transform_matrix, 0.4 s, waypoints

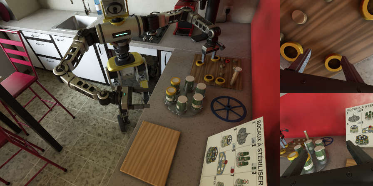R 573 10 1109, 27 96 -10, 96 -27 0, 95. L 242 574 955, 0 0 -100, 10 -100 0, 74. Base. Camera 1106 -112 1725, -68 12 -73, 27 96 -10
right matrix: 0.028 0.964 0.266 0.573 0.100 -0.268 0.958 0.010 0.995 0.000 -0.104 1.109; gripper: 0.095
left matrix: 0.995 0.096 -0.001 0.242 0.096 -0.995 0.002 0.574 -0.001 -0.002 -1.000 0.955; gripper: 0.074
base: 0.000 0.000 0.000

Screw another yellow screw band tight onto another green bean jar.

left matrix: 0.963 0.269 -0.001 0.209 0.269 -0.963 0.004 0.537 0.000 -0.004 -1.000 0.955
